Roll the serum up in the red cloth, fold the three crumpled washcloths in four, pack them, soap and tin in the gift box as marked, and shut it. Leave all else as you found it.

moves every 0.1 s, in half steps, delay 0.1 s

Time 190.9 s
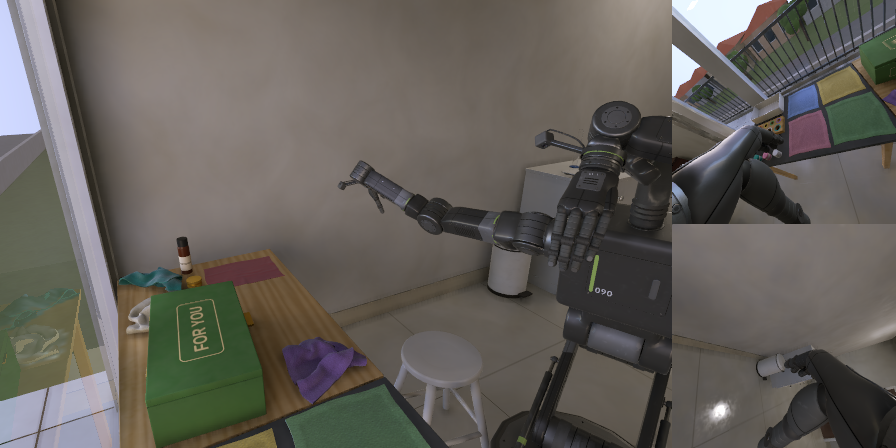C520 R547621636545588513520476595096t515488623i521606624m504606625r487607622l472604602e583610564 L598572410500600500567500574096t515512623i521394624m504394625r487393622l472396602e679540383

B496500500
hold
hold
hold
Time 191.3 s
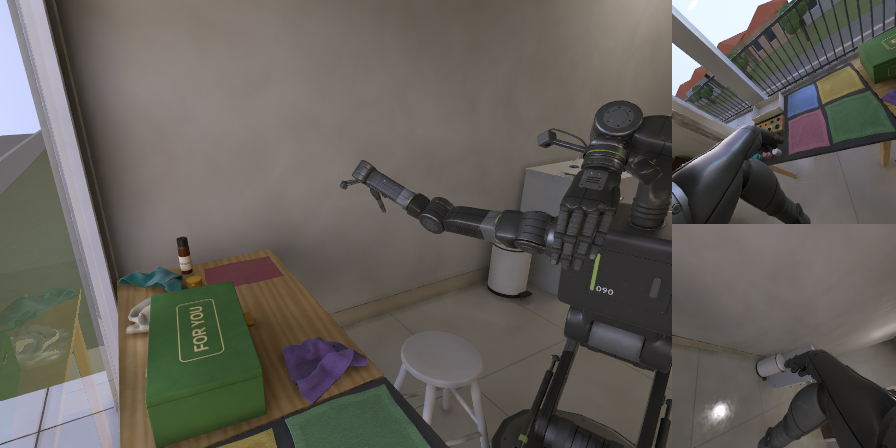C520 R548621637545588513520476595096t515488623i521606624m504606625r487607622l472604602e584610564 L599571411500600500567500574096t515512623i521394624m504394625r487393622l472396602e680540383

B499500500
hold
B498500500
B498500500
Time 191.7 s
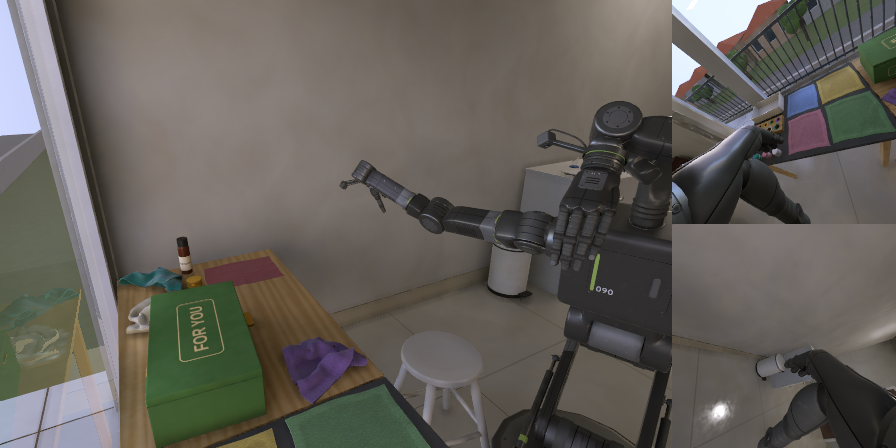C520 R548621637545588513520476595096t515488623i521606624m504606625r487607622l472604602e584610565 L600572411500600500567500574096t515512623i521394624m504394625r487393622l472396602e680540384

B497500500
B497500500
B497500500
B497500500
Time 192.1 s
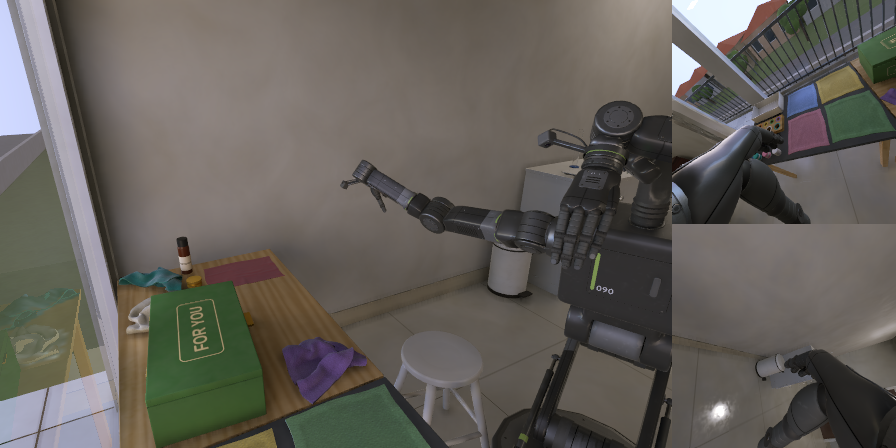C520 R549621638545588513520476595096t515488623i521606624m504606625r487607622l472604602e585610566 L600572412500600500567500574096t515512623i521394624m504394625r487393622l472396602e681540385

B496500500
B496500500
B496500500
B496500500
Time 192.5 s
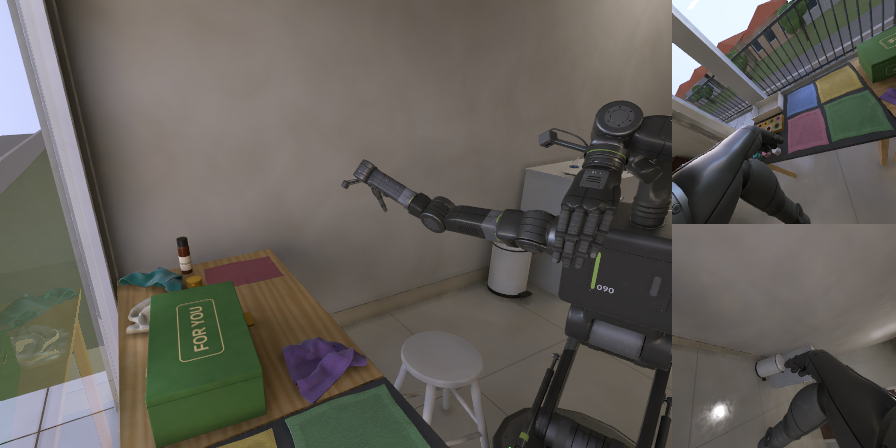C520 R550621639545588513520476595096t515488623i521606624m504606625r487607622l472604602e586610567 L601572413500600500567500574096t515512623i521394624m504394625r487393622l472396602e682540386

B496500500
B495500500
B495500500
B495500500
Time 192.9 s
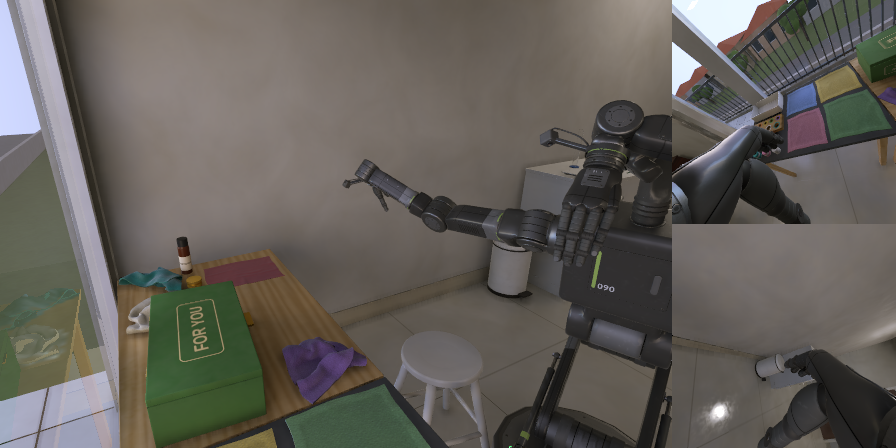C520 R551621640545588513520476595096t515488623i521606624m504606625r487607622l472604602e587610568 L603572414500600500567500574096t515512623i521394624m504394625r487393622l472396602e684540387

B495500500
B494500500
B494500500
B495500500
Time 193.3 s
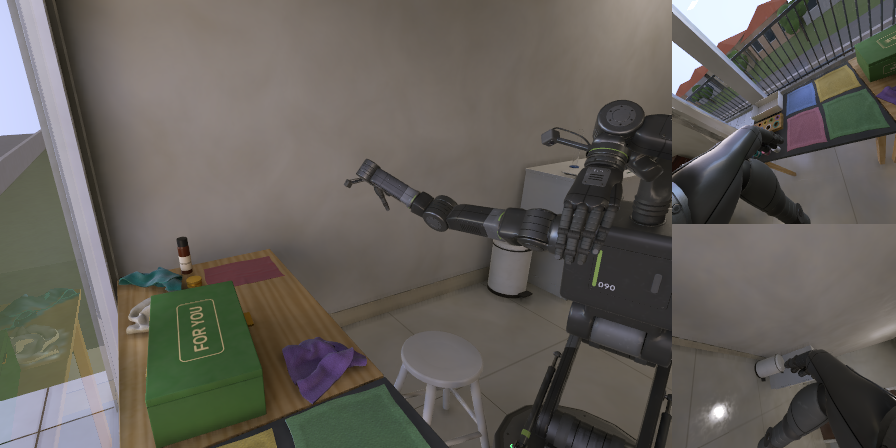C520 R553621642545588513520476595096t515488623i521606624m504606625r487607622l472604602e589610570 L604572416500600500567500574096t515512623i521394624m504394625r487393622l472396602e685540389

B495500500
B495500501
B494500501
B494500500
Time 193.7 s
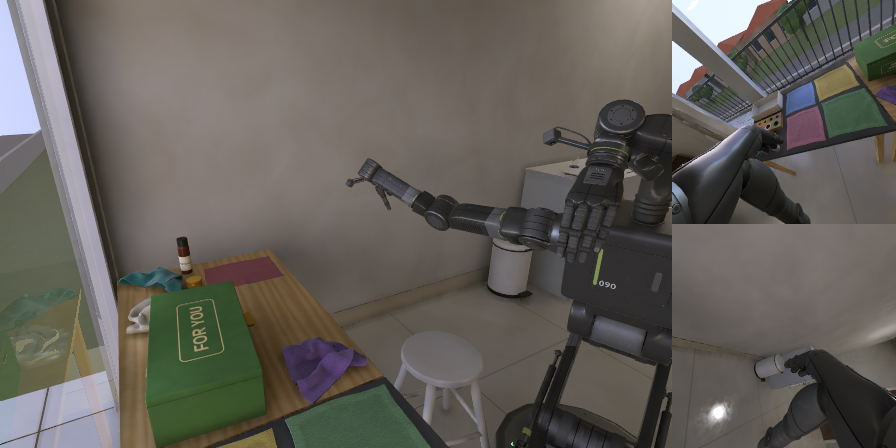C520 R554621643545588513520476595096t515488623i521606624m504606625r487607622l472604602e590610572 L606572417500600500567500575096t515512623i521394624m504394625r487393622l472396602e687540391

B495500499
B495500500
B495500500
B495500500
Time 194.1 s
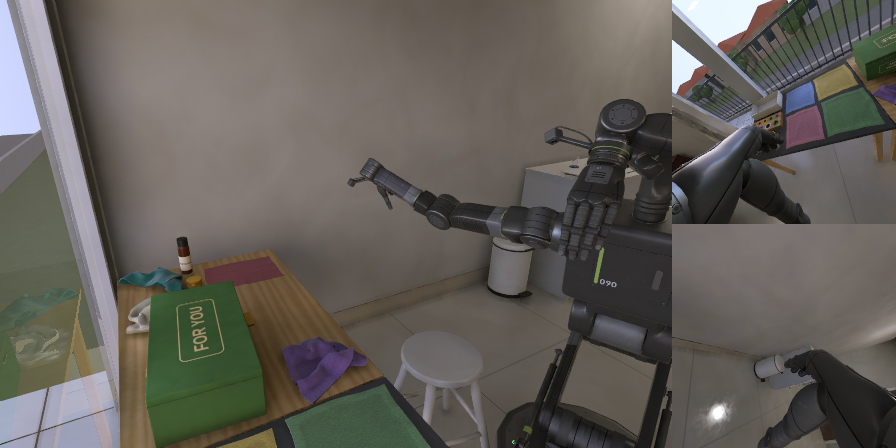C520 R556621645545588513520476595096t515488623i521606624m504606625r487607622l472604602e592610573 L607572419500600500567500574096t515512623i521394624m504394625r487393622l472396602e688540393

B495500500
B495500500
B496500500
B496500500
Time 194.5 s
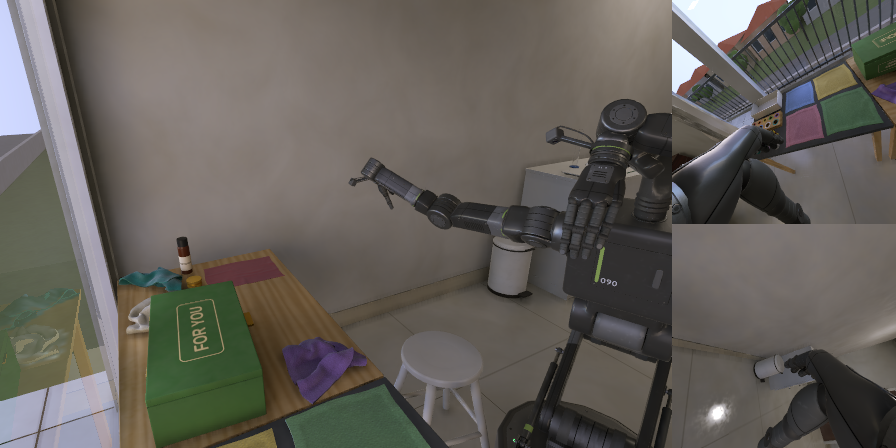C520 R558621647545588513520476595096t515488623i521606624m504606625r487607622l472604602e593610575 L609572421500600500567500574096t515512623i521394624m504394625r487393622l472396602e690540394

B496500500
B496500500
B497500500
B497500500
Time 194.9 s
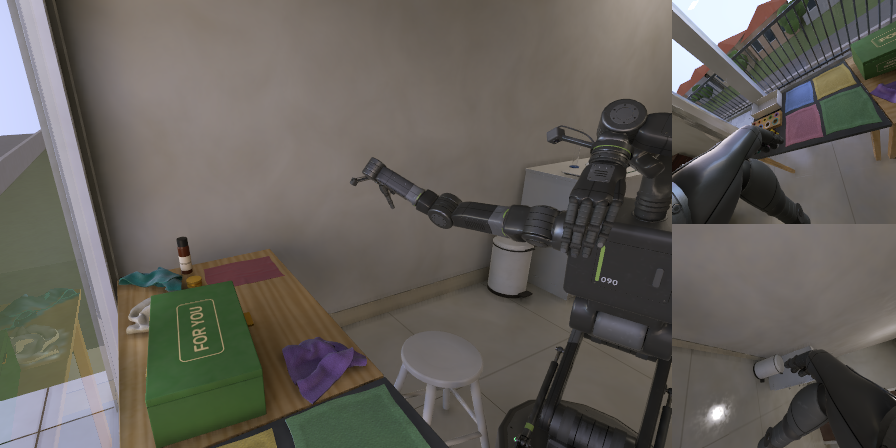C520 R559621648545588513520476595096t515488623i521606624m504606625r487607622l472604602e594610576 L610572422500600500567500574096t515512623i521394624m504394625r487393622l472396602e691540395

B497500500
hold
B498500500
hold
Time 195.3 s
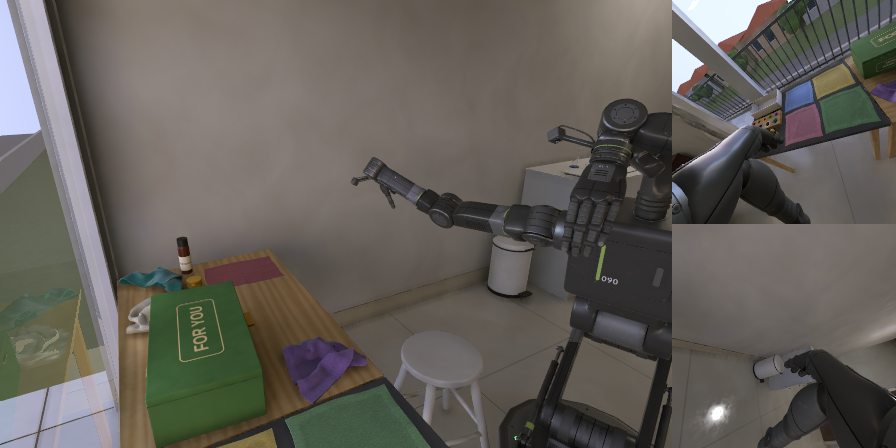C520 R559621649545588513520476595096t515488623i521606624m504606625r487607622l472604602e595610577 L611571423500600500567500574096t515512623i521394624m504394625r487393622l472396602e691540396

B498500500
hold
hold
B499500500
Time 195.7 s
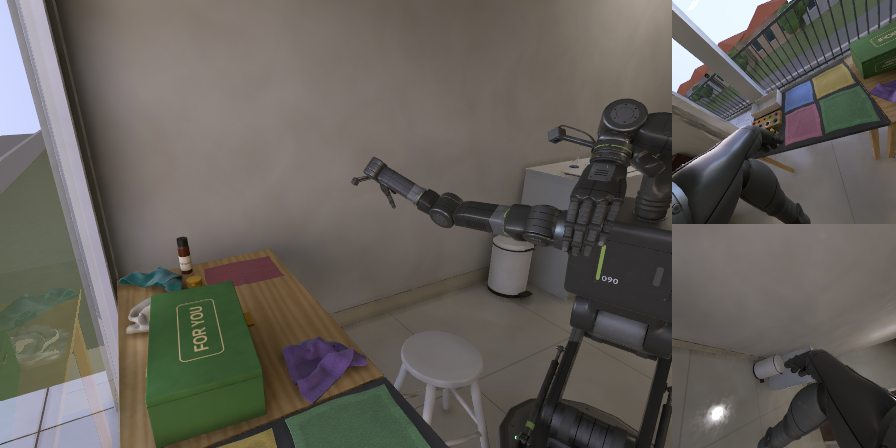C520 R560621649545588513520476595096t515488623i521606624m504606625r487607622l472604602e595610577 L611572423500600500567500574096t515512623i521394624m504394625r487393622l472396602e692540396

B491500500
B477500501
B462500501
B454500500
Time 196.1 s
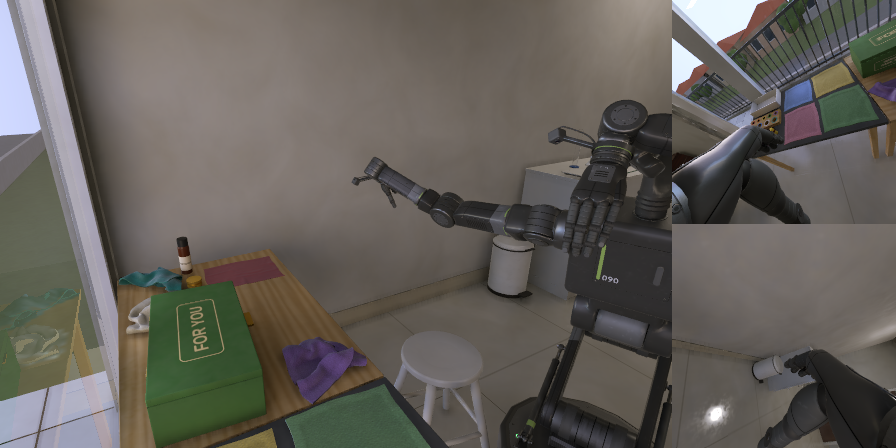C520 R563621653545588514520475595096t515488623i521606624m504606625r487607622l472604602e601610584 L614572427501600500567499575096t515512623i521394624m504394625r487393622l472396602e698540403

B454500500
B463500500
B477500501
B490499500
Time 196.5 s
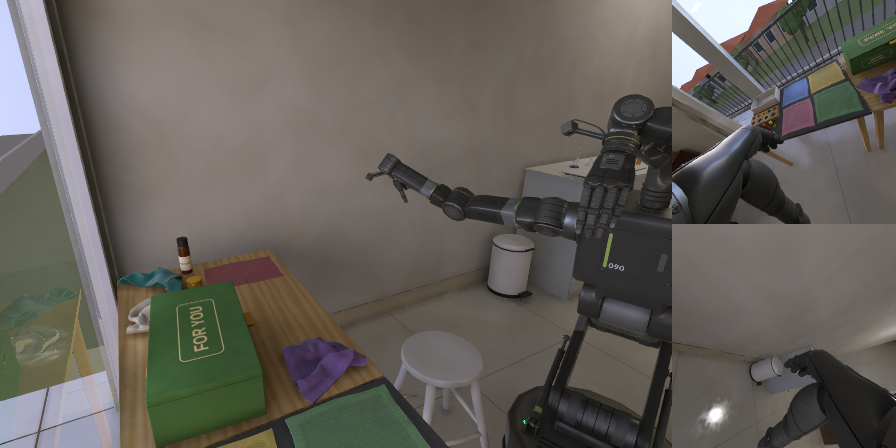C520 R577621669544589513520477595096t515488623i521606624m504606625r487607622l472604602e612610596 L629571443500600499567501575096t515512623i521394624m504394625r487393622l472396602e709540415

B491496500
B480490500
B466484501
B454479500
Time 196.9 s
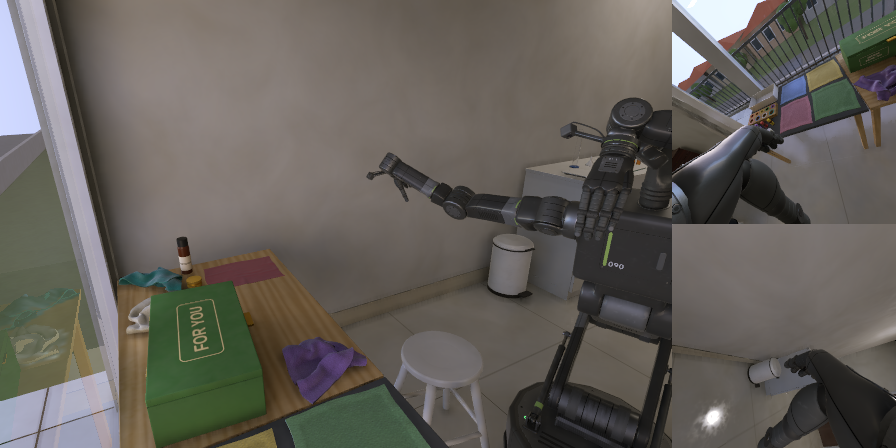C520 R577620672545588514519475595096t515488623i521606624m504606625r487607622l472604602e614610604 L629573446501600501566499575096t515512623i521394624m504394625r487393622l472396602e711540424

B447476500
B445475500
B446475500
B451477500
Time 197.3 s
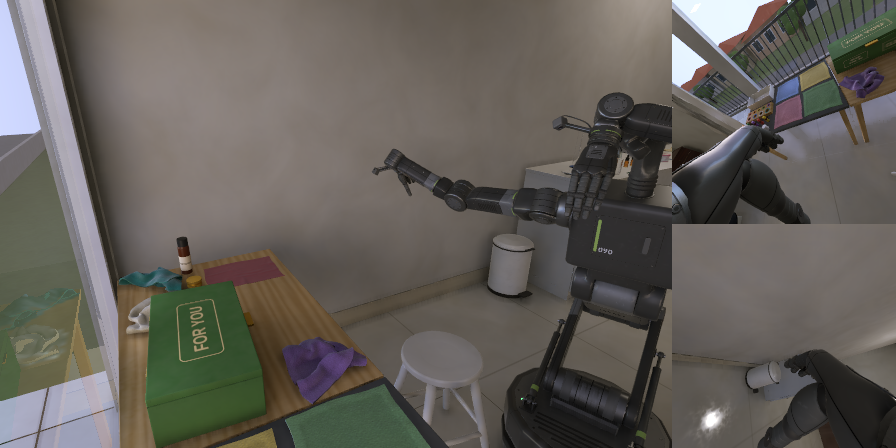C520 R586621699545588513520476595096t515488623i521606624m504606625r487607622l472604602e622610629 L637571473500600500567500575096t515512623i521394624m504394625r487393622l472396602e719540449

B459481501
B469486501
B481492500
hold
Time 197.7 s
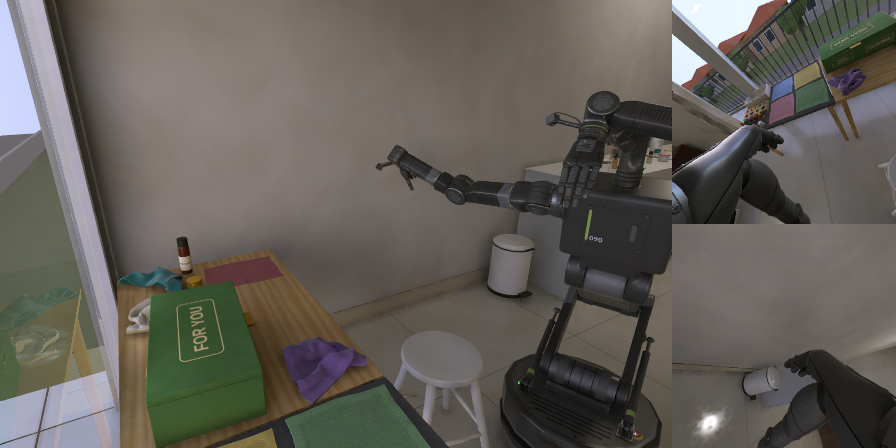C520 R591621716545589513520476595096t515488623i521606624m504606625r487607622l472604602e626610644 L643571491500600499566501575096t515512623i521394624m504394625r487393622l472396602e724540463

hold
hold
hold
hold
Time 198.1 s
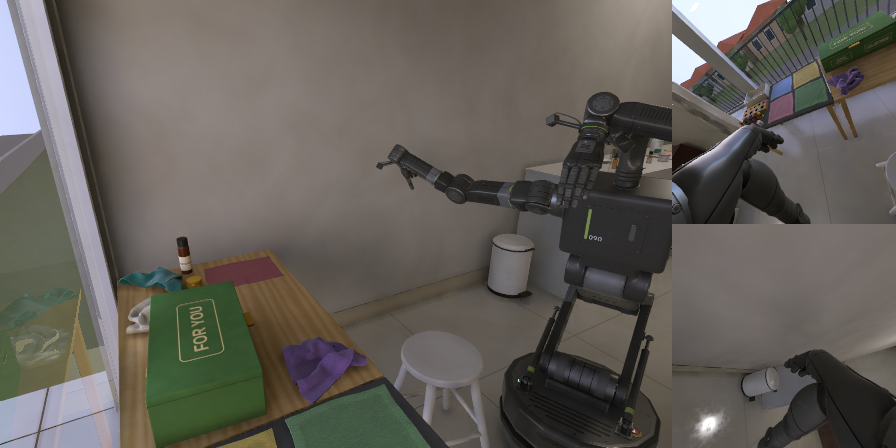C520 R590620715545588514519476595096t515488623i521606624m504606625r487607622l472604602e626610644 L643572489500600500566500575096t515512623i521394624m504394625r487393622l472396602e724540463

hold
hold
hold
hold
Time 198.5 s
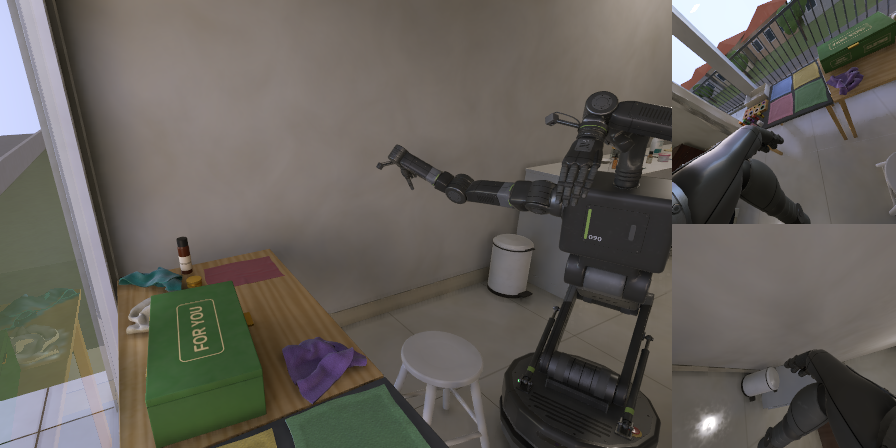C520 R591621716545588513520476595096t515488623i521606624m504606625r487607622l472604602e626610644 L643572490500600500566500575096t515512623i521394624m504394625r487393622l472396602e724540464

hold
hold
R502494498 L502492500
R504484500e494488496 L504480502e494490504
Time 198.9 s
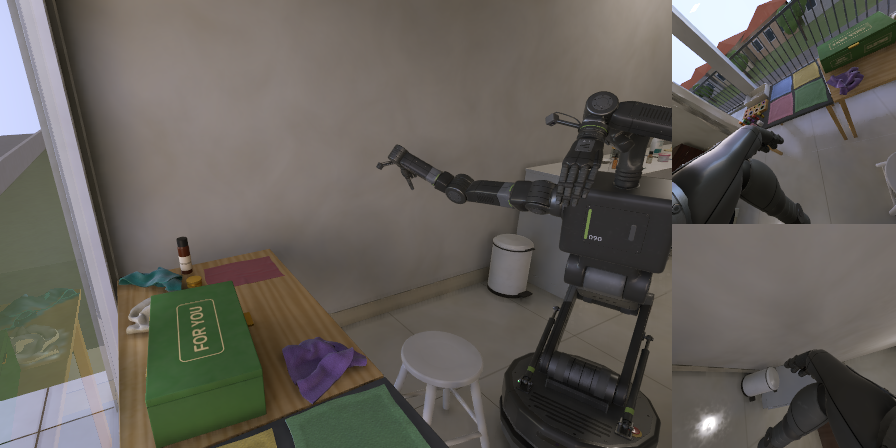C520 R591621716545588513520476595096t515488623i521606624m504606625r487607622l472604602e626610644 L643571490500600500566500575096t515512623i521394624m504394625r487393622l472396602e724540464

R504470500e492476496 L506466502498500502500e494478504
R504456500498500502500e492462496 L506454502e496466508
R504448500e492454496 L506448502e496464512
R502448498e494454498 L502448500e497462514
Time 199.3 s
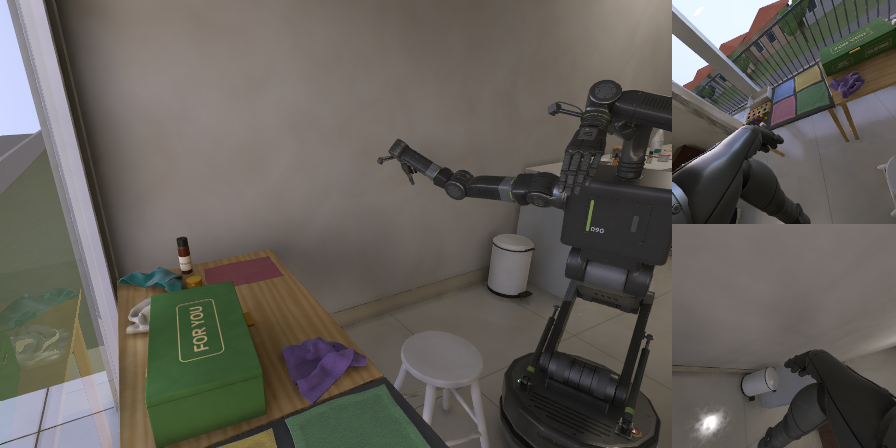C520 R591612716544589512520477595096t515488623i521606624m504606625r487607622l472604602e625603643 L644561491499600499566501575096t515512623i521394624m504394625r487393622l472396602e724533465

R502454498e498456500 L500456498e498464512
R500458496e498458500 L500460496e498464510
R502458496e498458500 L502460496e500462510
R502454496e500456502 L502460496e500460512
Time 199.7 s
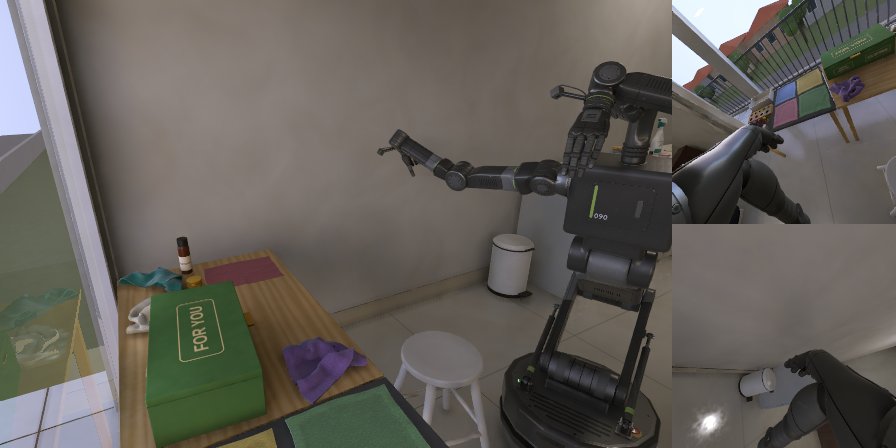C520 R591603716544589512520477595096t515488623i521606624m504606625r487607622l472604602e625594644 L644552491499600499566501575096t515512623i521394624m504394625r487393622l472396602e725525466

R502454498e500456502 L502460496e498462512
R502458498e498458500 L500464496e498466510
R500462496e498460500 L500464496e496466510
R500462496e500460500 L500464496e496466510
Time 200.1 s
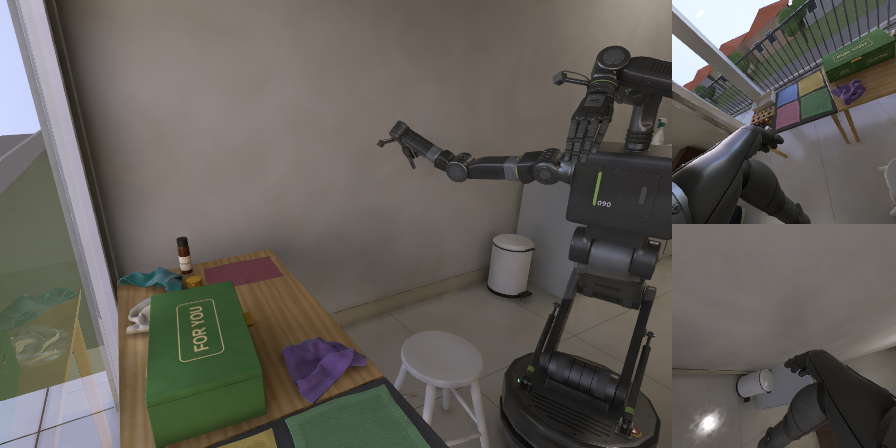C520 R591595716544589512520477595096t515488623i521606624m504606625r487607622l472604602e625586644 L644544491499600499566501575096t515512623i521394624m504394625r487393622l472396602e726518468

R502460496e498460498 L500464496e496466508
R502456496502500500500e498458496 L500462496502500500500e496464508
R500456496e498456496 L500462496e496462508
R500464496e498460496 L498470494e496464506
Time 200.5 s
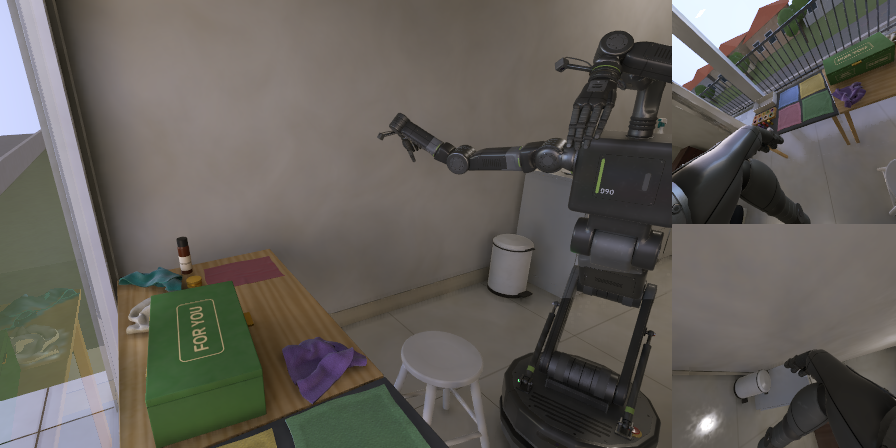C520 R591586716544589513520476595096t515488623i521606624m504606625r487607622l472604602e625578644 L643536491500600500566500575096t515512623i521394624m504394625r487393622l472396602e726510469

R502478496500500498500e496472494 L498484494e494478502
Re494488494 Le492494500
hold
R500496496
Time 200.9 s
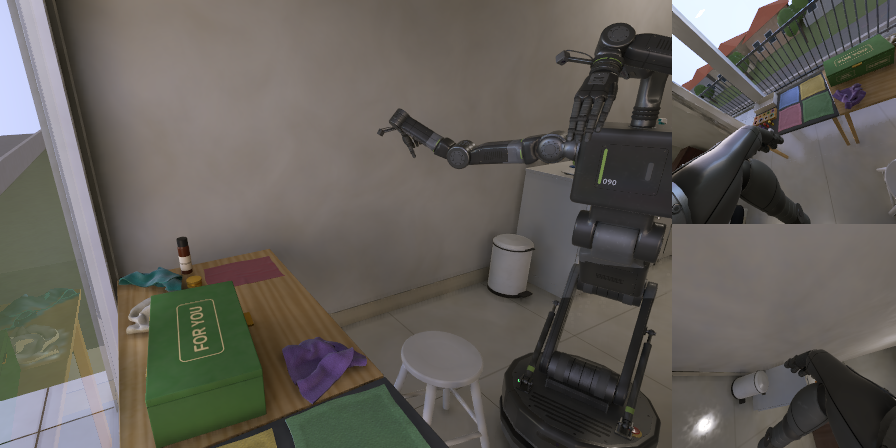C520 R591584716545588513520476595096t515488623i521606624m504606625r487607622l472604602e624575642 L643534490500600500566500575096t515512623i521394624m504394625r487393622l472396602e725508468

L502496498500500500500
hold
hold
R502498496500498502500
R498502492
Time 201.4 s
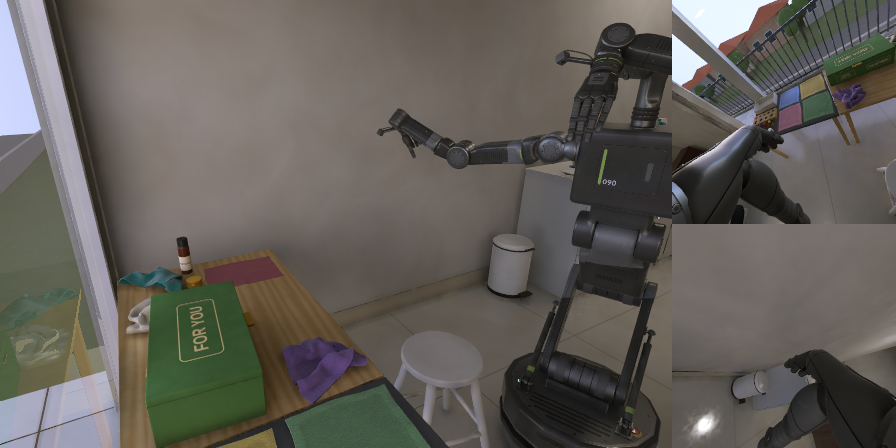C520 R591583716545588513520476595096t515488623i521606624m504606625r487607622l472604602e624575642 L643534490500600500566500575096t515512623i521394624m504394625r487393622l472396602e725508468

R492508490498496504500
R485514487496492506500
R481518481494490508500
R477522475492488510500
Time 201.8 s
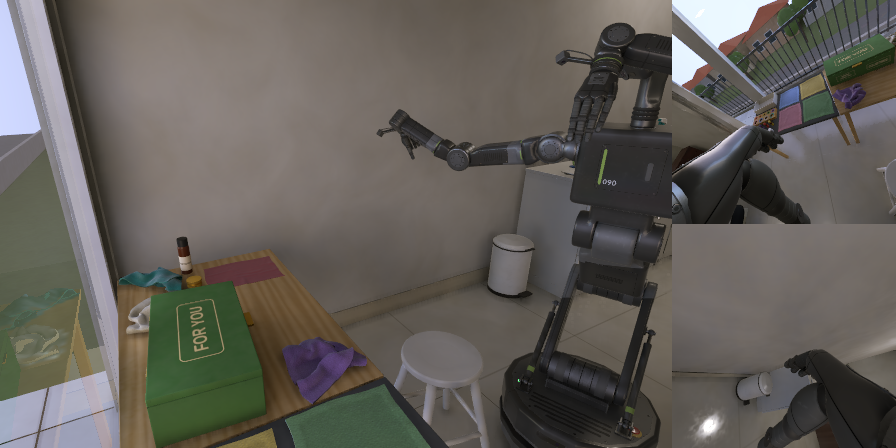C520 R588586714541590513516479596096t515488623i521606624m504606625r487607622l472604602e624578641 L643534490500600500566500575096t515512623i521394624m504394625r487393622l472396602e725508468

R471528469492484512500e506528498
R465532463490480512500e512532498
R460536454489478514500e508536492
R458538444487474517500e508542488
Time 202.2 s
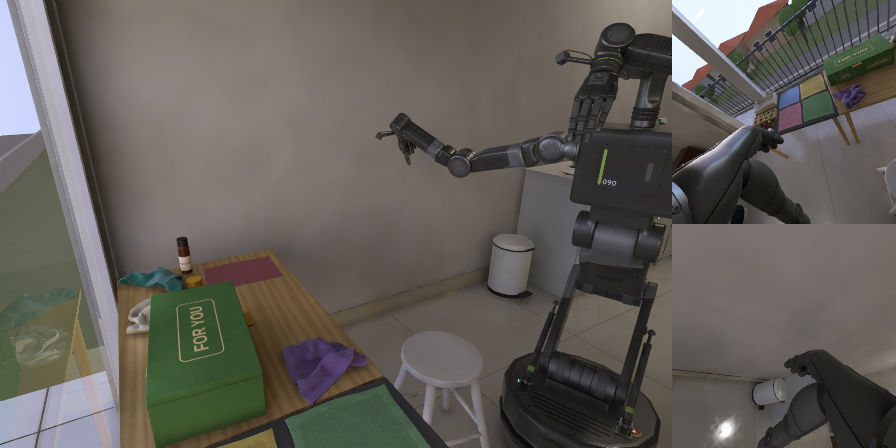C520 R581593708532594512505486599096t515488623i521606624m504606625r487607622l472604602e626586640 L643534490500600500566500575096t515512623i521394624m504394625r487393622l472396602e725508468

R453540432485470517500e509546484
R451542420483466517500e511548482
R450544406481462519500e515552481
R452544392481458519500e519556477
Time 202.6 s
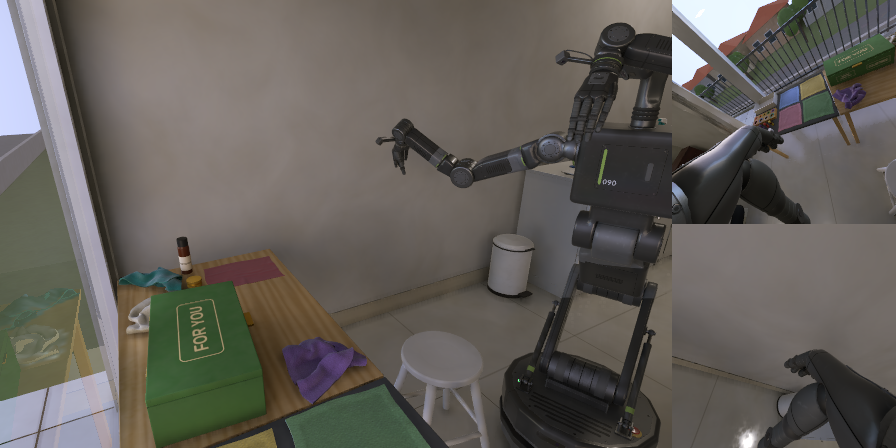C520 R570603692518598507483496598096t515488623i521606624m504606625r487607622l472604602e629597637 L643534490500600500566500575096t515512623i521394624m504394625r487393622l472396602e725508468

R455542374479454519500e519556473
R460540355475450519500e521558469
R470536337473446517500e525558465
R481530317473440517500e526558461
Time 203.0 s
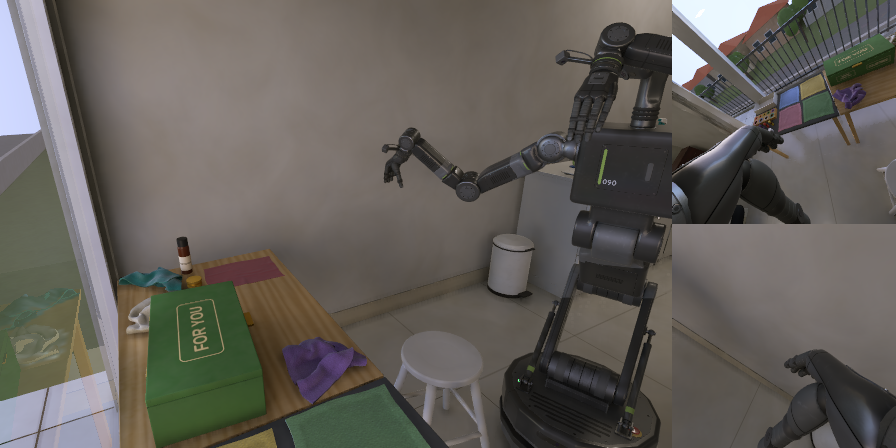C520 R560613664504600494450507586096t515488623i521606624m504606625r487607622l472604602e634609630 L643534490500600500566500575096t515512623i521394624m504394625r487393622l472396602e725508468

R494522296473434517500e528558455
R507514272475430517500e526554449
R516502251481428517500e518544445
R519492263489436516500e504530448
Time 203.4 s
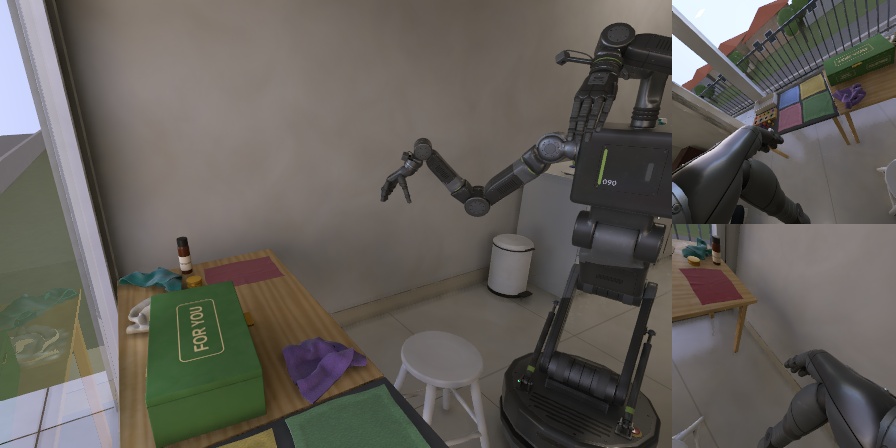C520 R559617618499597477414511550096t515488623i521606624m504606625r487607622l472604602e639621620 L643534490500600500566500575096t515512623i521394624m504394625r487393622l472396602e725508468

R518486293497448514500e490514454
R517486321502458512500e482504459
R518486343505464514500e479498465
R524488349507466514500e479496467
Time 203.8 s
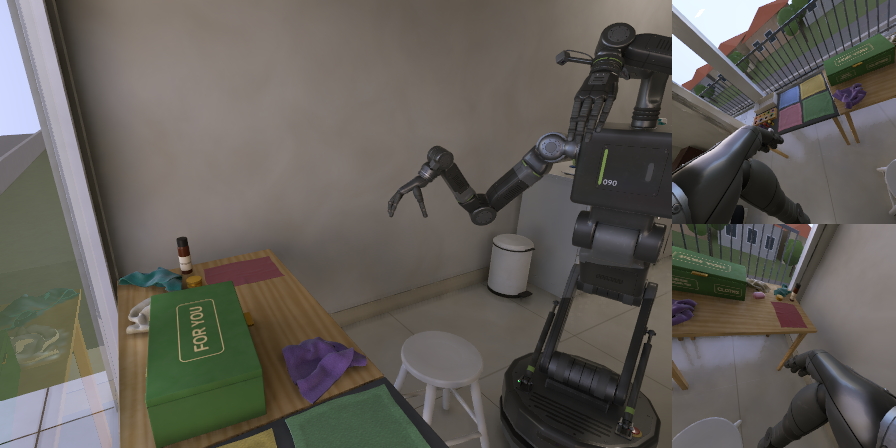C520 R563615576499597477401502516096t515488623i521606624m504606625r487607622l472604602e636622611 L643534490500600500566500575096t515512623i521394624m504394625r487393622l472396602e725508469

R532488357507468516500e479494469
R543490362507468516500e481492471
R551494370505468516500e483492473
R559494378505468514500e483492475
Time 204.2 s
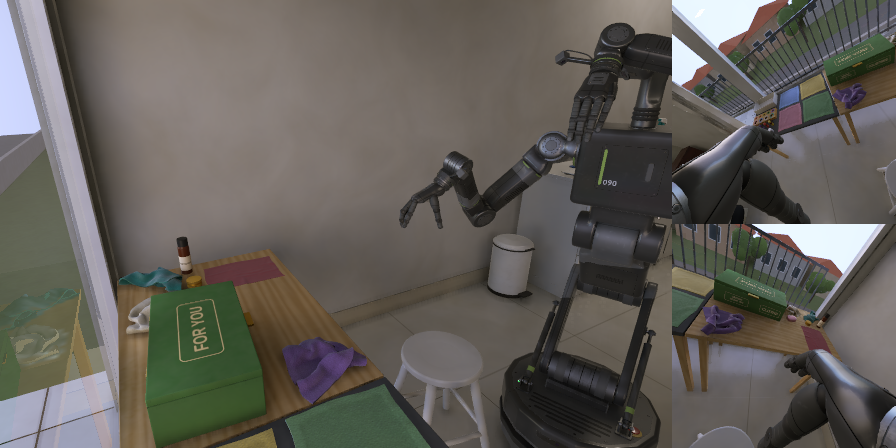C520 R571614546493598481401491491096t515488623i521606624m504606625r487607622l472604602e632621604 L643534490500600500566500575096t515512623i521394624m504394625r487393622l472396602e725508469

R566498387505468514500e483490475
R570500395505470514500e485490477
R572504407502470512500e487490478
R575506417502470512500e487490482
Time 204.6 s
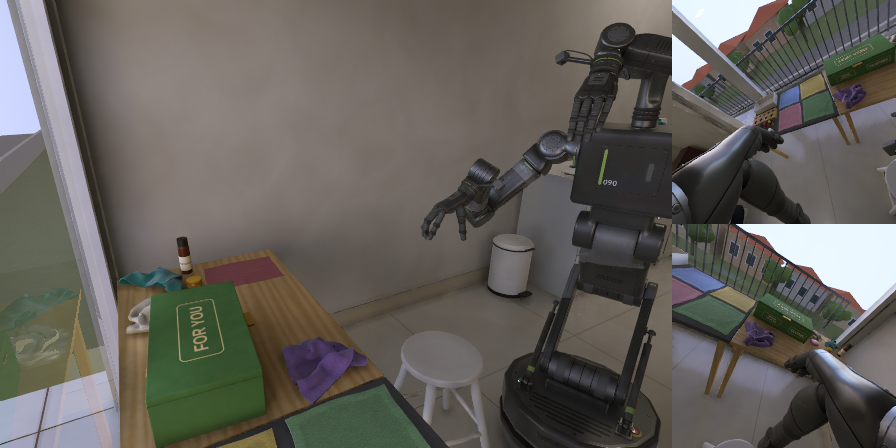C520 R585614522488598483407482469096t515488623i521606624m504606625r487607622l472604602e628619599 L643534490500600500566500575096t515512623i521394624m504394625r487393622l472396602e725508469

R575508427502472510500e487490482
R575510435502474508500e487490484
R574512445502474508500e489492486
R572512453502476508500e490492488
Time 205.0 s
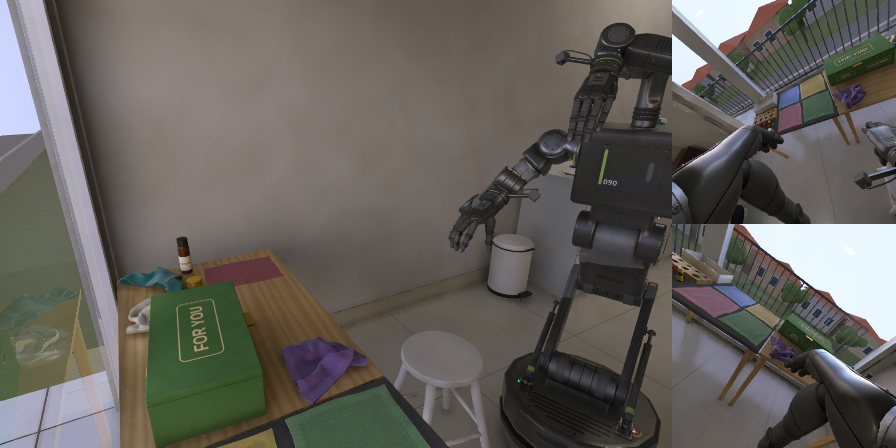C520 R600617507484597482416477450096t515488623i521606624m504606625r487607622l472604602e626617595 L643534490500600500566500575096t515512623i521394624m504394625r487393622l472396602e725508469

R569512461502478506500e492492488
R563512467502480504500e492492490
R557512474502482504500e492492492
R551512480502484504500e494494494
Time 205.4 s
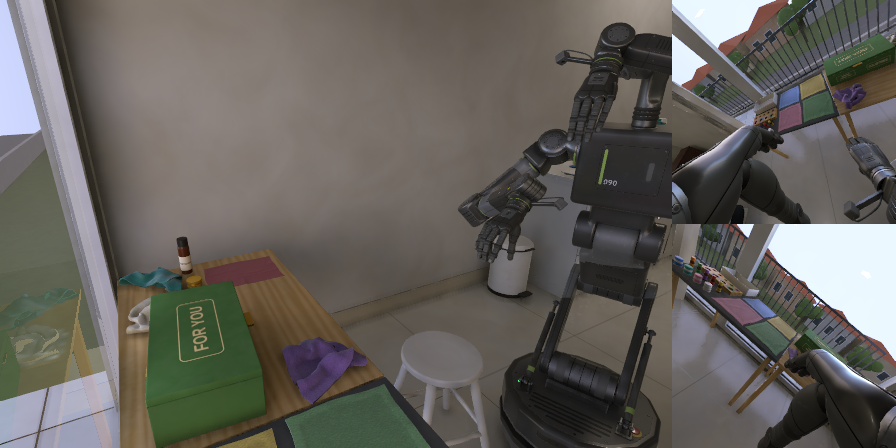C520 R614620499483597481426475437096t515488623i521606624m504606625r487607622l472604602e624615592 L643534490500600500566500575096t515512623i521394624m504394625r487393622l472396602e725508469

R545510486500486502500e494496496
R540508488500488502500e494496496
R530506491502490502500e496496496
R522504493502492500500e498496498
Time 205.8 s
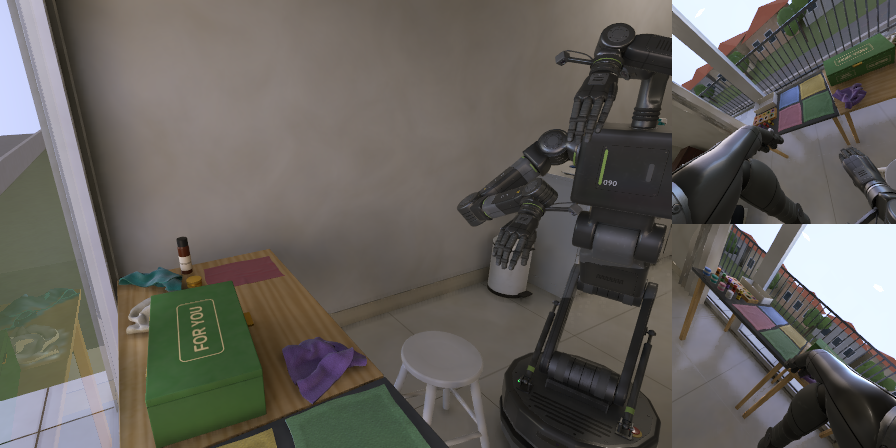C520 R623622496482597481434474430096t515488623i521606624m504606625r487607622l472604602e623614591 L643534490500600500566500575096t515512623i521394624m504394625r487393622l472396602e725508469

R516502497e498498500
R510500500500498500500
hold
hold
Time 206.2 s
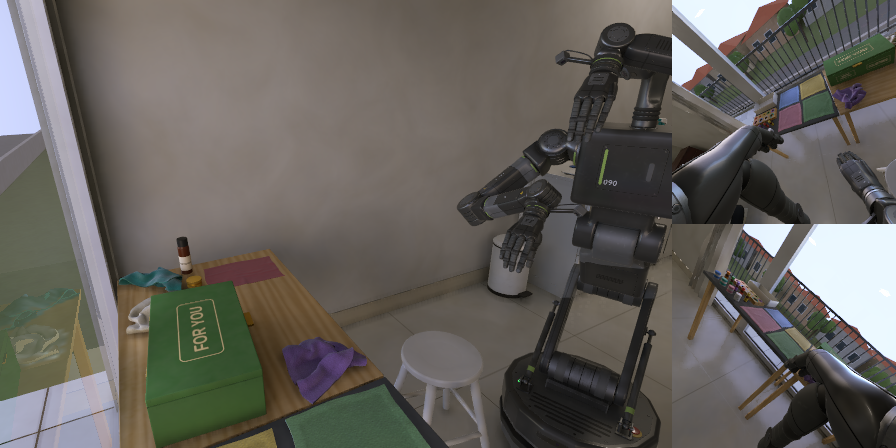C520 R625623495483597481436474428096t515488623i521606624m504606625r487607622l472604602e623614590 L643534490500600500566500575096t515512623i521394624m504394625r487393622l472396602e725508469

R502498500
Re522522495
Re546548490
Re561560486
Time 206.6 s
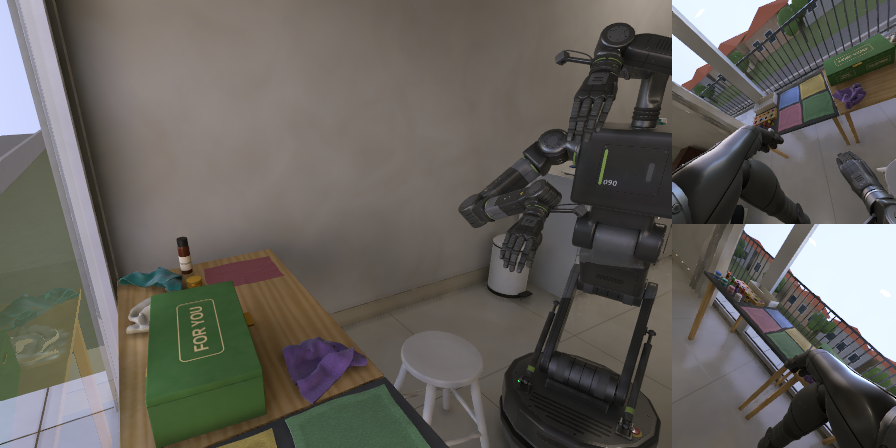C520 R625623495483597481436474428096t515488623i521606624m504606625r487607622l472604602e628619590 L643534490500600500566500575096t515512623i521394624m504394625r487393622l472396602e725508469

R502498500e567558481
Re573554477
Re577550475
Re579544471
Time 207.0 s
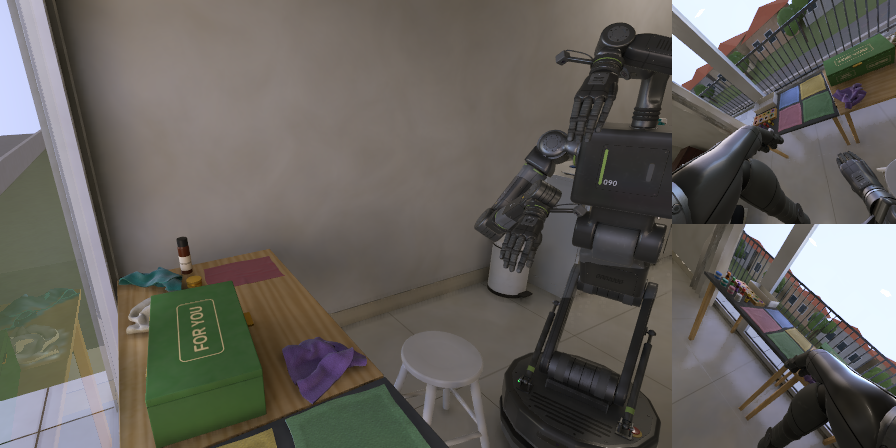C520 R625623495483597480436474428096t515488623i521606624m504606625r487607622l472604602e643630585 L643534490500600500566500575096t515512623i521394624m504394625r487393622l472396602e725508469

Re581538467
R502498500e555524476
Re524510491
hold
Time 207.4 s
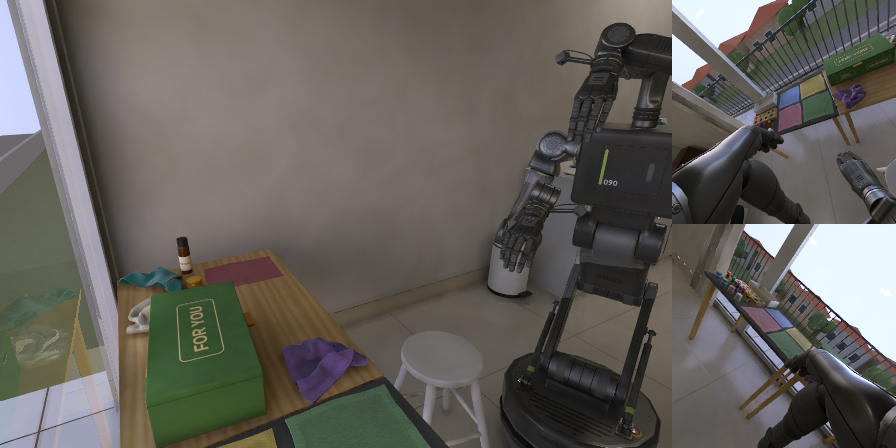C520 R625623495483597481436474428096t515488623i521606624m504606625r487607622l472604602e654635580 L643534490500600500566500575096t515512623i521394624m504394625r487393622l472396602e725508469

hold
B499498500
B496492499
R502498502 B492484497
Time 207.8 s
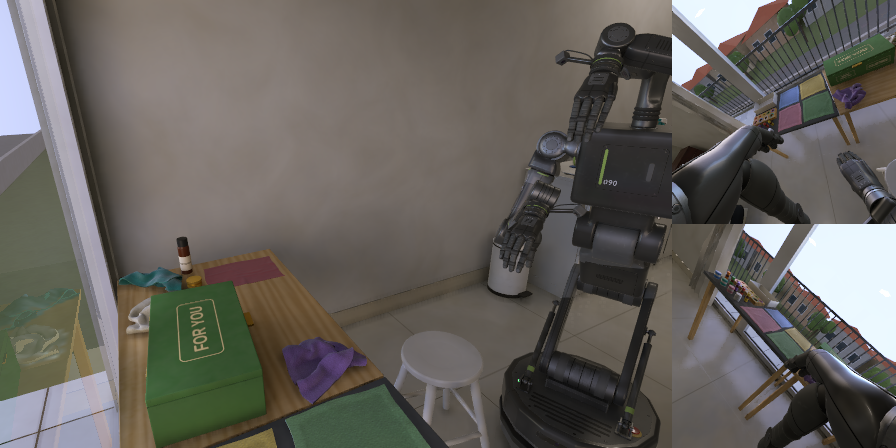C520 R625623496483597481436474428096t515488623i521606624m504606625r487607622l472604602e654635582 L643534490500600500566500575096t515512623i521394624m504394625r487393622l472396602e724508470

B488476496
B484468495
B480461494
B476454493
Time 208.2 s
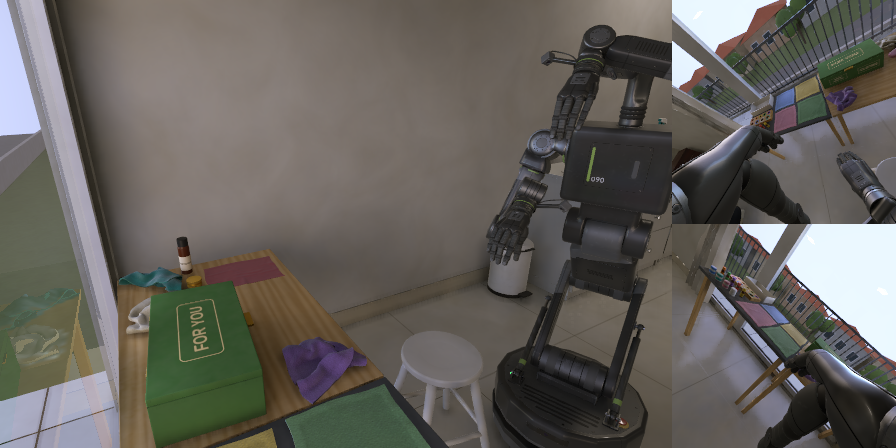C520 R619623512483597481435474429096t515488623i521606624m504606625r487607622l472604602e649635597 L636534506500600500568500574096t515512623i521394624m504394625r487393622l472396602e718508484

B473448492
B472445491
B470441490
B469440491
